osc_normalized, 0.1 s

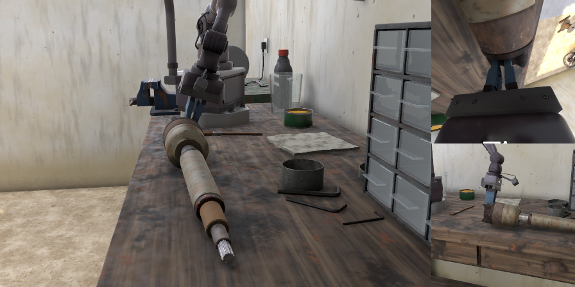R 135 -405 980, -31 -11 -94, -77 -55 32, 9. Camera 626 -1290 1169, -42 87 -25, 90 43 -2

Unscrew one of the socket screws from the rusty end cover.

[0.006, 0.003, -0.013, -0.180, 0.266, 0.021, 1.00]
